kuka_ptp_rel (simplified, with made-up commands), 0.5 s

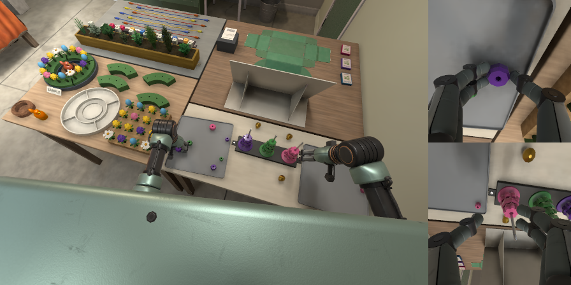R joints -17 35 122 28 -83 -72, 401 -341 171, 30 0 -95, -1 100 0, 48, tips 0 -33 146, 12 32 146, -12 32 147. L joints 1 -4 86 -4 -80 -89, 447 215 25, 13 0 -99, -2 100 0, 28, tips 0 23 146, 12 -22 147, -12 -23 147. Torso joints 875. Base. Camera 114 5 815, 43 5 -90, 10 -99 0

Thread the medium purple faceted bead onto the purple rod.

R: GRIP(48.4)
L: PTP_REL {A1 -0.43, A2 0.56, A3 9.32, A4 0.63, A5 -8.87, A6 -0.54}
L: GRIP(11.6)
L: SET_thumb({thumb_x 0.0, thumb_y -12.7, thumb_z -4.2})
L: SET_index({index_x 0.0, index_y 9.2, index_z -2.2})
L: SET_middle({middle_x 0.0, middle_y 9.7, middle_z -2.9})
